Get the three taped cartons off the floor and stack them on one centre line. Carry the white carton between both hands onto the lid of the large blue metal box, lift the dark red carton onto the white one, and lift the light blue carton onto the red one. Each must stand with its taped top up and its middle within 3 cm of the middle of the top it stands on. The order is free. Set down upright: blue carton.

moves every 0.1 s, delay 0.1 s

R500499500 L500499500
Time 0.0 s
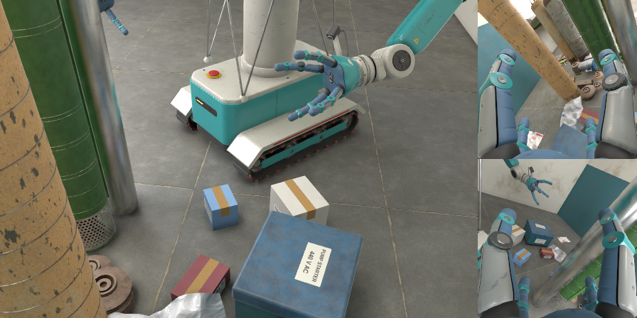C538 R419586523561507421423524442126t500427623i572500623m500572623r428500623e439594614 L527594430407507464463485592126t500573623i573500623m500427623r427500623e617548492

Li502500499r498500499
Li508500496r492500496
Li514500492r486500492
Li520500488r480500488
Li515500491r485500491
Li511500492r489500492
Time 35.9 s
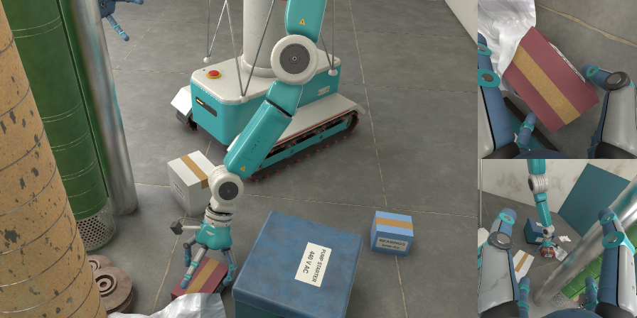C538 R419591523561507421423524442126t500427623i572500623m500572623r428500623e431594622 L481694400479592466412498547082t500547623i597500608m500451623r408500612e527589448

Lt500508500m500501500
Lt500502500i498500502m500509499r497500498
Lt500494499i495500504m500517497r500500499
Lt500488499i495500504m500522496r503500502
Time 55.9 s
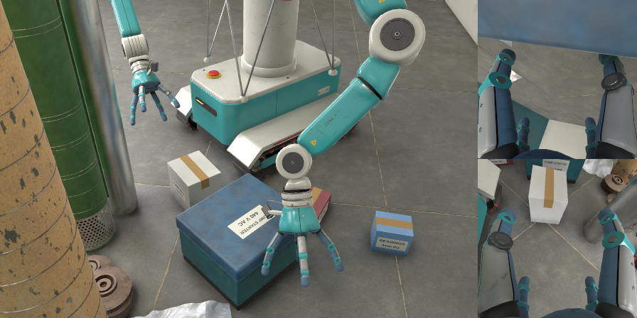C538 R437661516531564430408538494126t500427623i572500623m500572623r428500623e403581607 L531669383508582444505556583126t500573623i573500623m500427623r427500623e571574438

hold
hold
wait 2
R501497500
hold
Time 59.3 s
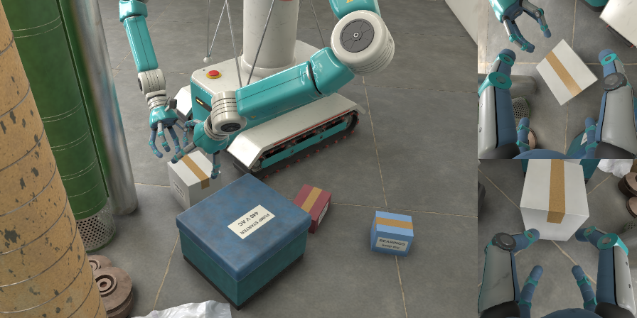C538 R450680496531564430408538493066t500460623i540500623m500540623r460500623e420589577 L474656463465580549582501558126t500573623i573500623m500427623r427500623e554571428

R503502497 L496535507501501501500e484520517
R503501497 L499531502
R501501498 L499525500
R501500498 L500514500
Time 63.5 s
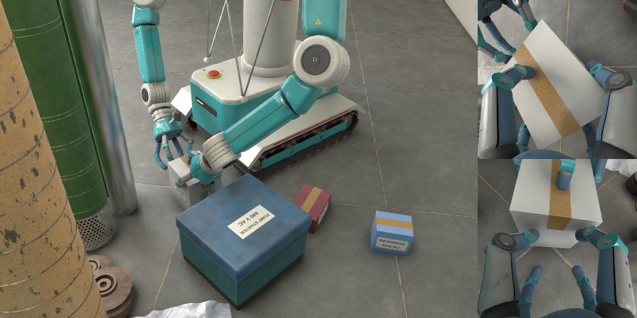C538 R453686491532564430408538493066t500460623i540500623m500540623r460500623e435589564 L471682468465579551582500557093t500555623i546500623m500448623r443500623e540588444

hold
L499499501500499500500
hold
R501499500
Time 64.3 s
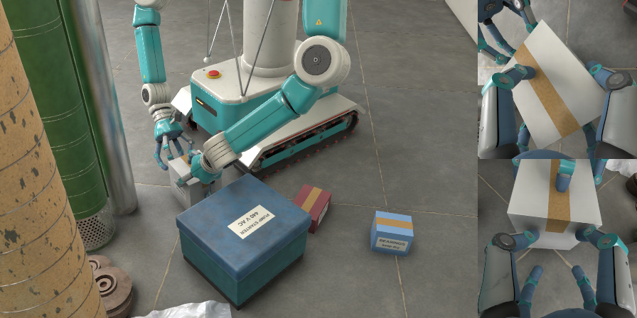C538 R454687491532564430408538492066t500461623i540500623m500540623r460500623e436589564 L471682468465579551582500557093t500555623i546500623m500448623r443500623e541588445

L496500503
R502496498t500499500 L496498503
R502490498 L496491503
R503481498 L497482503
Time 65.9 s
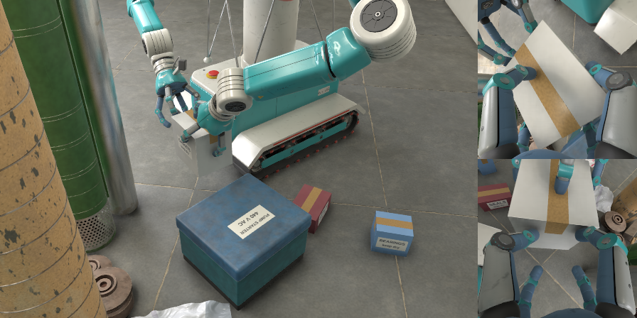C538 R463644481532564430408538493067t500460623i540500623m500540623r460500623e422592586 L480639459466579550582499557093t500555623i544500623m500448623r443500623e560562423

R531499469500501500500 L530498468i479499496m499528496r529499498
R530499470t500501500i499500500m500497500r503500500 L530498467500501500500i479499496m499528496r529499498
R528500472t500507499i489500498m500490498r510500498 L528498468i479499496m499528496r529499498
R524502476t500514497i480500495m500483496r517500496 L526499471i480499497m498528496r529499499
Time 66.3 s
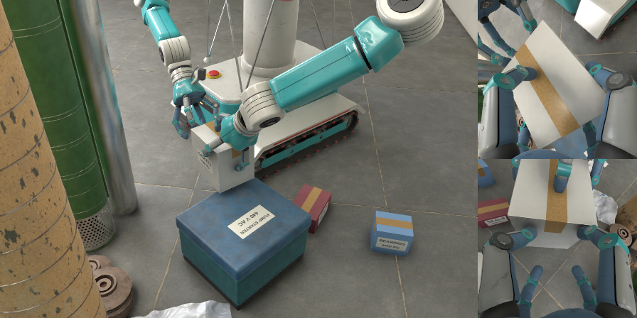C538 R476644467532564430408538493068t500458623i542500624m500539623r461500623e435593573 L493639445466579551583499556093t500555623i543500623m500448623r443500623e569554423

R517507483t500501500i500500499m500503500r497500500 L519504479i480499497m498528496r529499499
R511511489i506500501 L511509488i480499497m498528496r529498499
R507511494 L504511497i480498497m498528496r529498499
R503508497i505500501 L500507501i480498497m498528496r529498499
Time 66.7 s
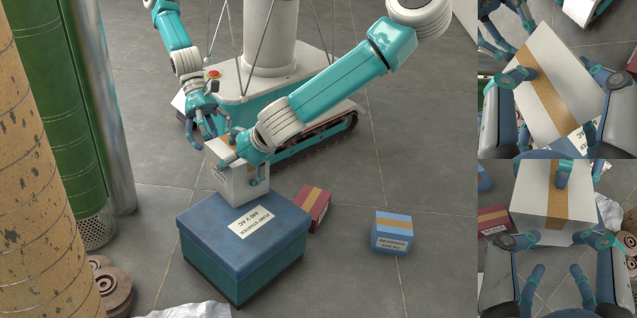C538 R483648460532564430408538493062t500462623i536500623m500537623r464500623e444591564 L500643437466579551583500556093t500555623i543500623m500448624r443500623e572553424

L499503502i480498497m498528496r529498499
L500502501500500500500i480498497m498528496r529498499
Li480498497m497528496r529498499
R500499500 Li480498497m497528496r529498499
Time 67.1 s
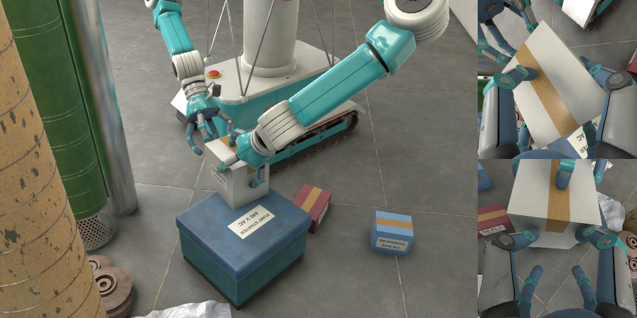C538 R483649460531564430408538493066t500460623i539500623m500540623r460500623e445590562 L500644437465578551583500556093t500555623i544500623m500448624r443500623e572555424

R499496503 L500502499499499499500i480498497m497528496r529498499
R494487512 L501502497499495499500i480498497m497528496r529498499
R487480522500501501500 L503501494499491499500i479498497m497528496r529498499
R479479530501503502500e482512538 L505501491499487499500i479498497m497528496r528498499
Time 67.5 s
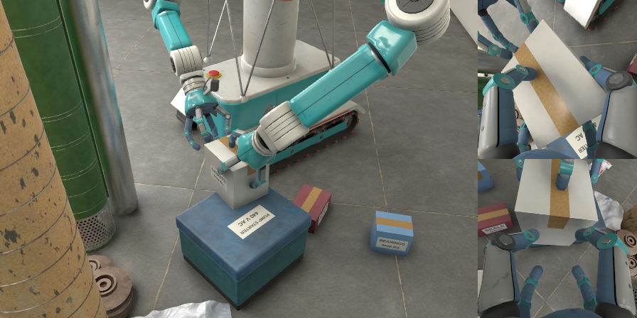C538 R481646464531564430408538494066t500460623i539500623m500540623r460500623e444592565 L500644437463578550580500560093t500555623i544500623m500448624r444500623e573555425

R471482534501504504500e481510540 L506500489499485499500i479498497m497528496r528498499
R467487536501505506500e483508541 L507501488499484499500i479498497m497528496r528498499
R466490536502506506500 L507501488499484498500i479498497m497528496r528498499
R465491535502506506500 L508500488499484498500i479498497m497528496r528498499
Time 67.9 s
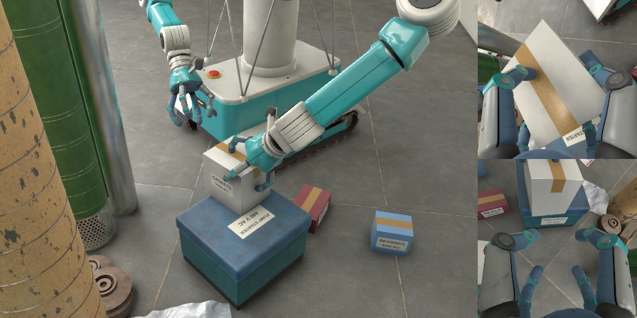C538 R469640479522567429405532500066t500460623i539500623m500540623r460500623e436596583 L502644432453578541566500575093t500555623i544500623m500448624r444500623e577554427

R464492535502505506500e486500537 L508501489499484499500i479498497m496528496r528498498
R464492536502505506500e485497537 L507500489499484499500i479498497m496528496r528498498
R465492536502506506500e487496537 L507500489499484498500i479498497m496528496r528498499
R465492536502506507500e488494536 L507500488499484498500i479498497m496528496r528498499
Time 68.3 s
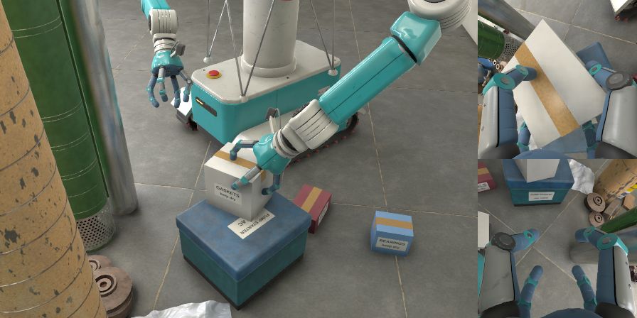C538 R453636494510571430403523509066t500460623i539500623m500540623r460500623e430596599 L504644428445578529547500588093t500555623i544500623m500448624r444500623e582551428

R465492535502506507500e488492535 L507501488500485499500i479498497m496528496r528498498
R465492535502506506500e489490535 L507500488500484499500i479498497m496528496r528498498
R465492536502506506500e490488535 L507500490499484498500i479498497m496528496r528498498
R464492536502506506500e490486535 L507500490499485498500i479498497m496528496r528498498
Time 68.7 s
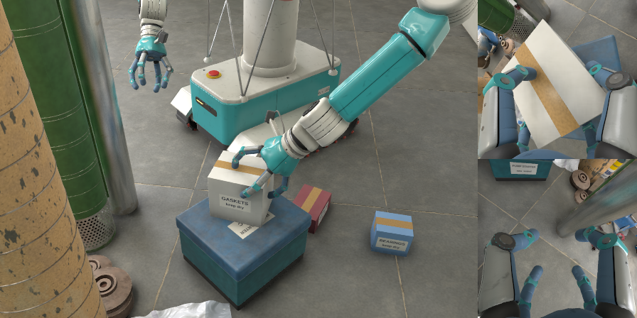C538 R437633510497573432403514519066t500460623i539500623m500540623r460500623e425593615 L506644422440578516526500597093t500555623i544500623m500448624r444500623e585549429

R464492536502506506500e491484534 L507500489500485499500i479498497m496528496r528498498
R466492535502506506500e492482532 L507500489500484499500i480498497m496528495r528498498
R468492532501505506500e493482529 L507500490500486499500i480498497m496528495r528498498
R474493526501504505500e495485523 L505500492500489499500i480498497m496528495r528498498
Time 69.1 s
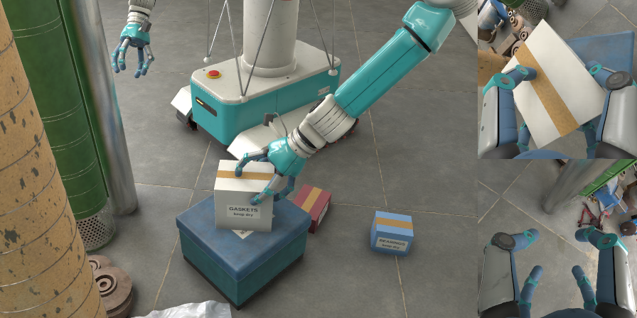C538 R421630525485574435404504527066t500460623i539500623m500540623r460500623e420586630 L508644418438578502504500600093t500555623i544500623m500448624r444500623e585546429

R482495518501503504500e497490516 L504500495500492498500i480498497m496528496r528498498
R492497509 L503500497i480498497m496528495r528498498
R498499502 Li480498497m496528495r528498498
Li480498497m496528495r528498498
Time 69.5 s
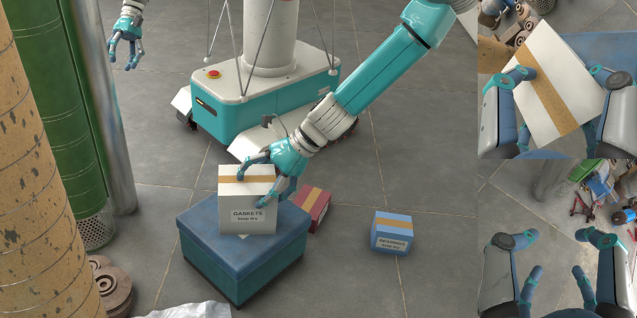C538 R414629532479574436405500531066t500460623i539500623m500540623r460500623e418581638 L509644416438578497495501600093t500555623i544500623m500448624r444500623e583543426

Li480498497m496528495r528498498
L502502499t500489501i487498499m497518498r519498500
Lt500497500i497500500m499504500r504500500
Lt500501500i501500500m500499500r499500500
L501501500500500499500t500502500i503500500m500498500r498500500
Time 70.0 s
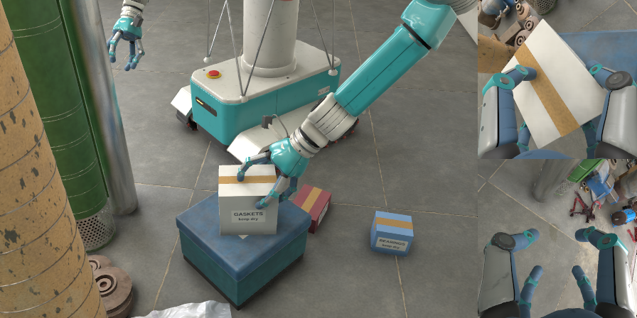C538 R414629532479574436405500531066t500460623i539500623m500540623r460500623e419581638 L509644416438578496495500600094t500556624i544500623m500448624r443500623e584544426

Lt500503500i504500500m500497500r497500500
Lt500504500i507500500m500495500r495500500
Lt500511499i522500500m500487500r487500500
Lt500512500i529500499m500486500
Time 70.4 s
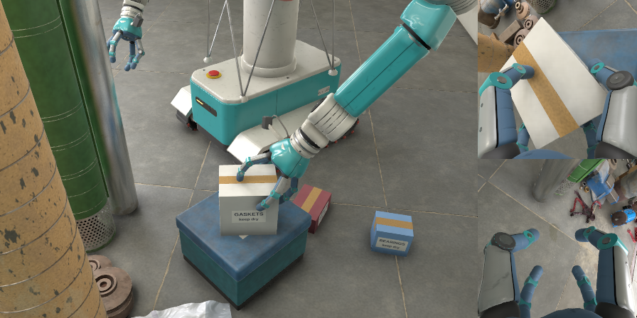C538 R414629532479574436405500531066t500460623i539500623m500540623r460500623e419581638 L509645416438579496495500600104t500560623i550500622m500443624r439500623e583543426

Lt500511500i520500500r491500500
Lt500505500m500493499
Lt500502500
Lt500501500i499500501
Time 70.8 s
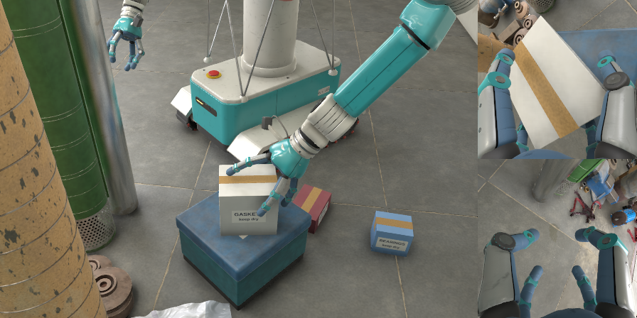C538 R414629532479574436405500531066t500460623i539500623m500540623r460500623e419581638 L509645416439579496495500600126t500572623i574500622m500430623r427500623e583543426

L501494500
L505480500
L507467500501501499500
L506461501505503497500
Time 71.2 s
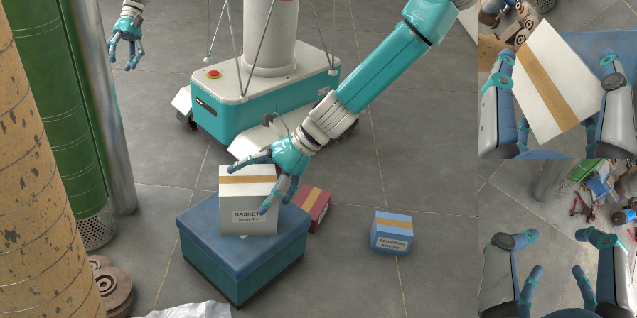C538 R414629532479574436405500531066t500460623i539500623m500540623r460500623e419581638 L510641416439579496495501600126t500573623i573500623m500428623r427500623e584539425

L502462502509506494500t500499500
L495466503511508492500
L486475507511508492500
Re500500499 L473485516508506494500e481497489
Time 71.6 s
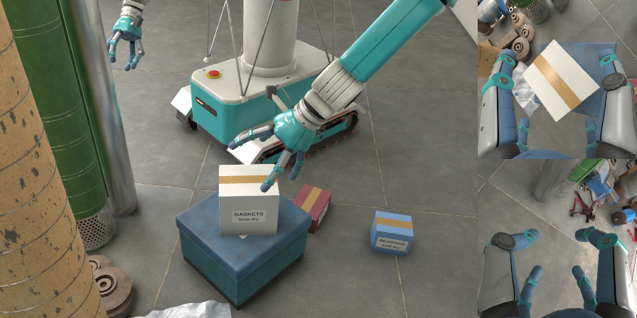C538 R414629532479574436405500531066t500460623i539500623m500540623r460500623e419581638 L511626417446583510503489599126t500573623i573500623m500428623r427500623e582523422

L462494524504504496500e481513490
L456499527
L453502528500500499500
L454503528
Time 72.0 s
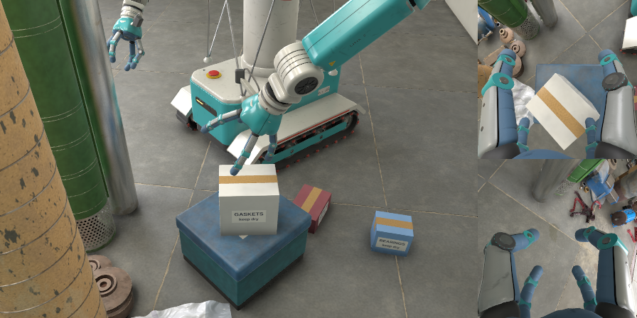C538 R414629532479574436405500531066t500460623i539500623m500540623r460500623e419581638 L493623428452585520509481598126t500572623i573500623m500428623r427500623e572531417

L454504529499499498500
L455509528496498498500
L460516527492498497500
L471524521487497496500
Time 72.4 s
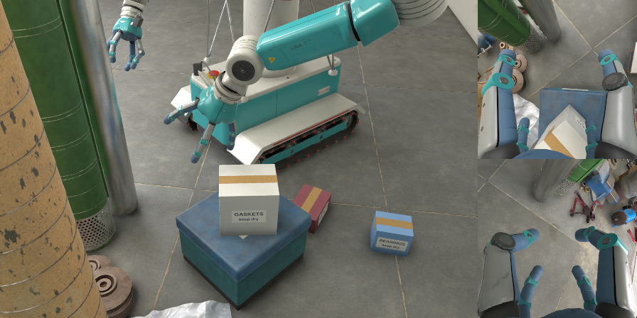C538 R414629532479574436405500531066t500460623i539500623m500540623r460500623e419581638 L476626439454587518507483598126t500572623i573500623m500428623r427500623e564546418

L482529515484495496500
L491531510482495496500
L496531507482495496500
L499531506482495496500e485532523
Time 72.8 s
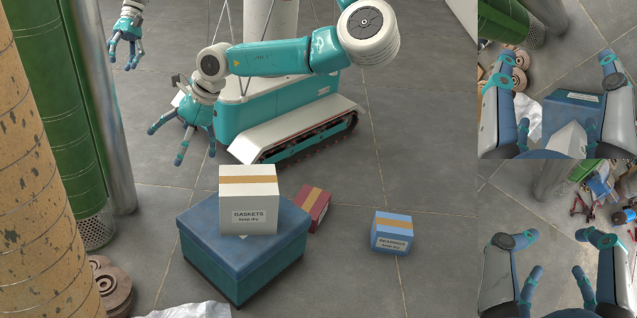C538 R414629532479574436405500531066t500460623i539500623m500540623r460500623e419581638 L467640446461592492500508600126t500572623i573500623m500428623r427500623e552572429

L499530506482496496500
L497530506482496496500
L498531506483496496500
L498531506483496496500
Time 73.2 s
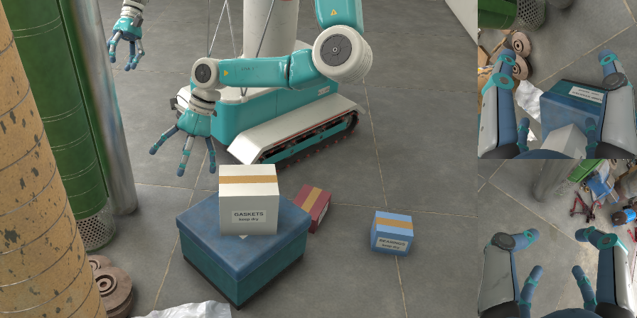C538 R414629532479574436405500531066t500460623i539500623m500540623r460500623e418581638 L466653447468589469495531595126t500572623i573500623m500428623r427500623e546581437

L498531506483495496500e476522531
L498532505483495496500e472519532
L500533503484496496500e474516533
L504532499489498497500e481511527
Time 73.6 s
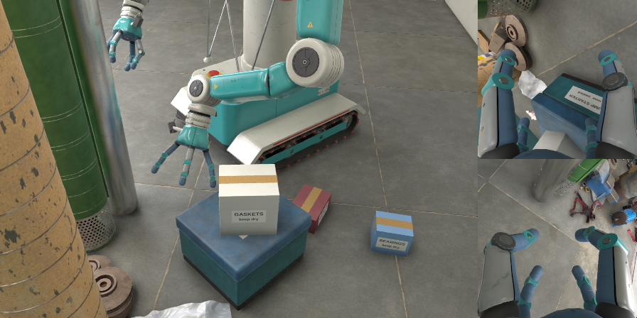C538 R414629532479574436405500531066t500460623i539500623m500540623r460500623e418581638 L465667449477580445491555583126t500572623i573500623m500428623r427500623e536591451

L507529493495499499500e489506517
L510523489e497503507
L512516488500500500500
L513507486500499500500
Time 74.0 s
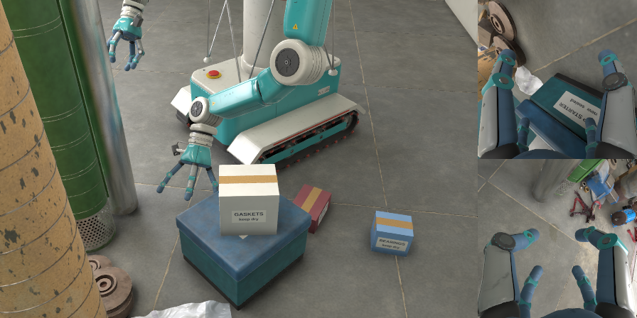C538 R414629532479574436405500531066t500460623i539500623m500540623r460500623e418581638 L468680447480574436491563577126t500572623i573500623m500428623r427500623e531595459

L513501483500498500500
L516499476499497499500
L521499468498495498500r494500498
L526501462498494498500m500494498r490500496
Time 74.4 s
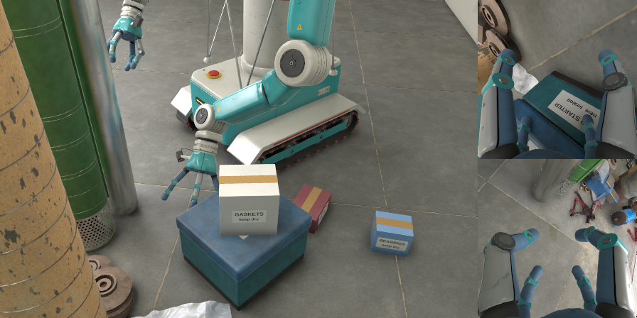C538 R414629532479574436405500531066t500460623i539500623m500540623r460500623e418581638 L471682443480575437489562577126t500572623i573500623m500433625r435500626e533594458

L529501460498494498500m500489497r485500495e513492482
L530501461498494498500m500485496r479500493
L530500464498494498500m500483494r475500491
L531501465498493498500m500480493r471500489
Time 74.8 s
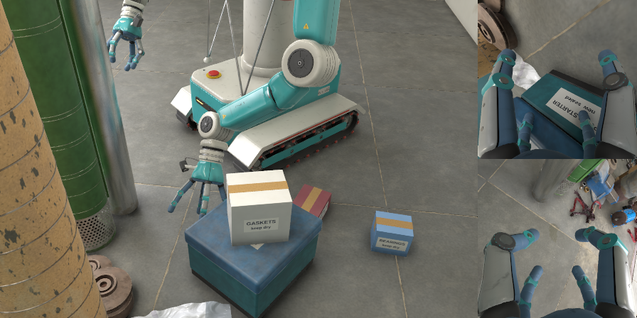C538 R414629532479574436405500531066t500460623i539500623m500540623r460500623e419581638 L477682433484575436484562577120t500572623i573500623m500439627r444500628e537592453

L533501464498493497500m500478491r468500487
L533500465499493497500m500476490r465500485
L534500465498493497500m500476488r463500483
L532500468498493498500m500479488r461500481e512493488
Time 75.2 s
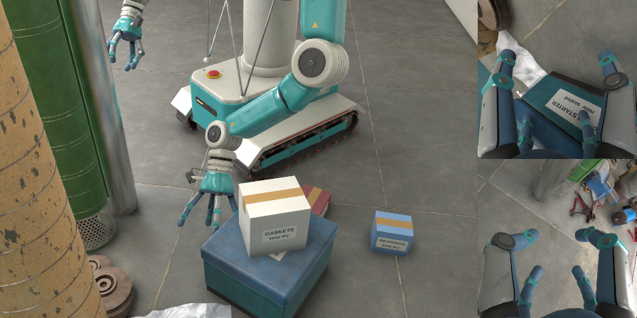C538 R414629532479574436405500531066t500460623i539500623m500540623r460500623e419581638 L484682422488575435479562576126t500572623i573500623m500432626r443500628e541590449

L533500469498493498500m500482489r460500479e511492488
L534499470498493497500m500484489r460500477
L533499472498494497500m500486489r459500475
L525500480r460500474
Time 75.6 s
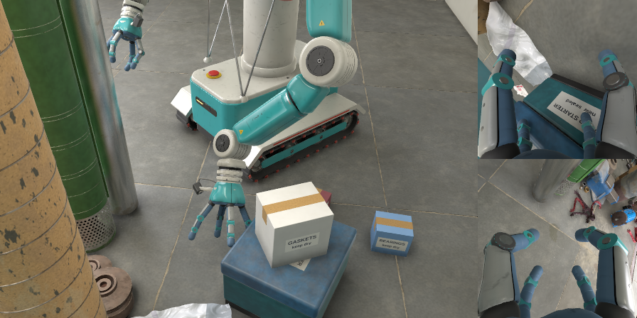C538 R414629532479574436405500531066t500460623i539500623m500540623r460500623e419581638 L491682414492575434474562574126t500572623i573500623m500422622r436500627e544588446

L516500489m500494493r464500474
L505499498m500497496
L497499505m500501499
L492499508m500509506r475500480
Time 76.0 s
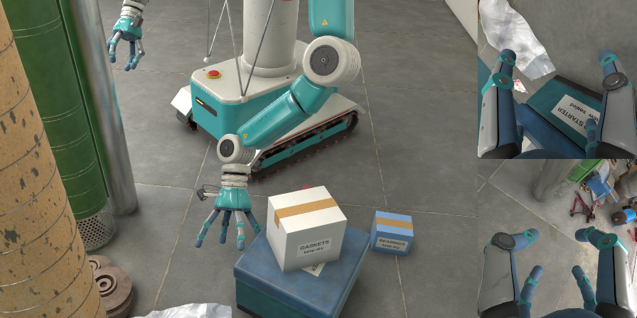C538 R414629532479574436405500531066t500460623i539500623m500540623r460500623e419581638 L494682411494574433471563572126t500572623i573500623m500415615r422500621e545588445

L490498507m500511508r486500487
L492498505m500510507r499500499
Lr518500514
Lr523500517
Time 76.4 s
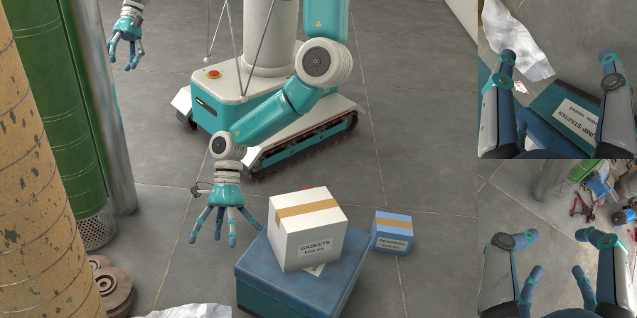C538 R414629532479574436405500531066t500460623i539500623m500540623r460500623e419581638 L491683413496574433473564572126t500573623i573500623m500424621r400500605e542589447

Lr520500514
L499496501r511500506
L497486503501500500500r503500501
L495477505e507493489
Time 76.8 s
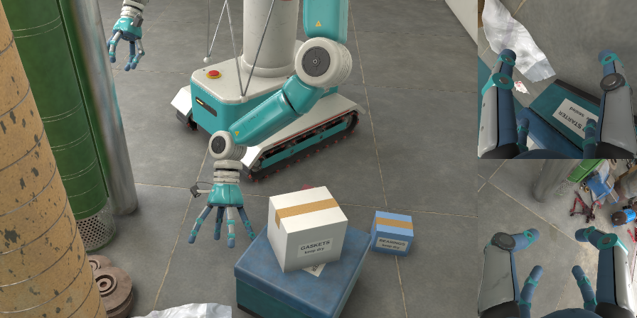C538 R414629532479574436405500531066t500460623i539500623m500540623r460500623e419581638 L490682414496574433473564572126t500572623i573500623m500427623r425500623e542589447

L493477507e505493490
L493482508
L497490505
L500496501
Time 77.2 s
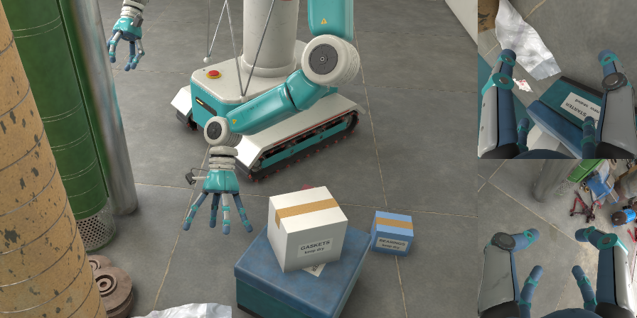C538 R414629532479574436405500531066t500460623i539500623m500540623r460500623e419581638 L488674416496575434473563573126t500572623i573500623m500427623r429500625e544587443

hold
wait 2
Li504500498r493500496
Li512500493r487500493
Li515500492r478500486
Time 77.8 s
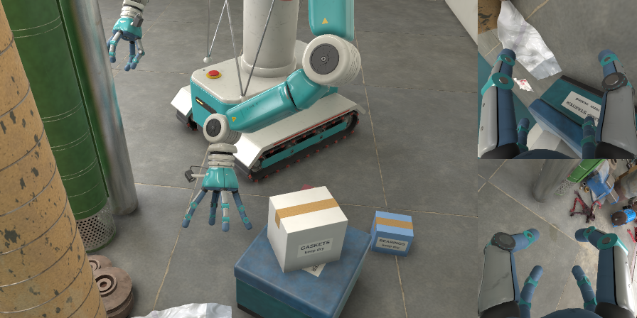C538 R414629532479574436405500531066t500460623i539500623m500540623r460500623e419581638 L488673417496575434473563573126t500572623i574500623m500427623r428500625e545587443

Li518500488r479500486
Li514500490r487500490
Li508500493
Li506500495r495500496
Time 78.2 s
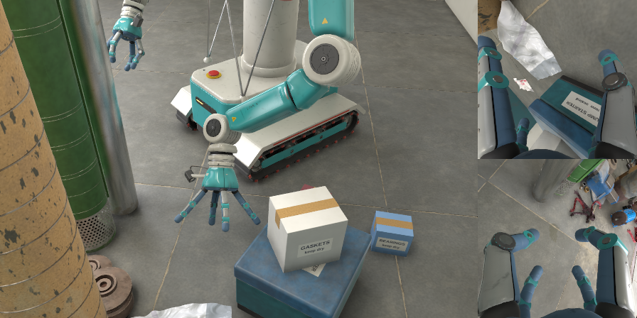C538 R414629532479574436405500531066t500460623i539500623m500540623r460500623e419581638 L488673417496575434473563573126t500572623i592500612m500427623r408500612e545587443

Li503500497
L500497502500499501500t500495500m500506500
L502493508503496503500
L505489514505493506500t500495500m500506500
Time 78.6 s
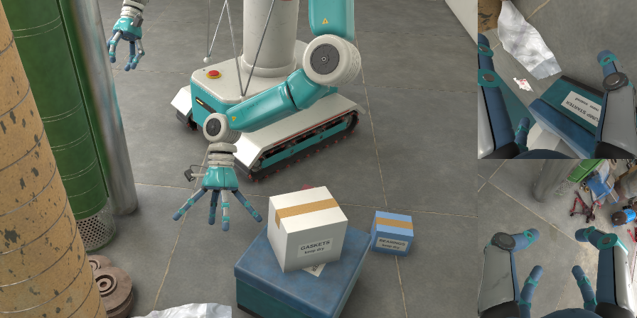C538 R414629532479574436405500531066t500460623i539500623m500540623r460500623e419581638 L487673418496575434471562573126t500570623i595500609m500430623r404500609e545587443

L508486519506490509500t500496500m500505500
L509484523508488510500t500497500m500504500
L509483524508488510500t500497500e521497502
L511484524508488511500t500501500m500503500e522497503
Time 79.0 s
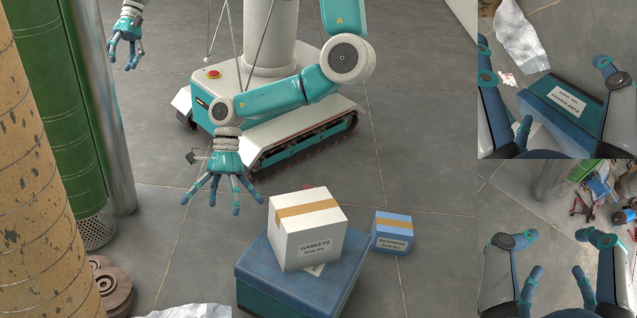C538 R414629532479574436405500531066t500460623i539500623m500540623r460500623e419581638 L491667426495581442453549573114t500564623i596500609m500437623r404500609e553586444

L515486525508488511500t500495501i498500502m500511502r501500501e528499510
L520488525508488511500t500499500i501500500m500499500r500500499e536502522
L526490526508488511500m500498500e543504536
L532492527508488510500t500501499e548502546
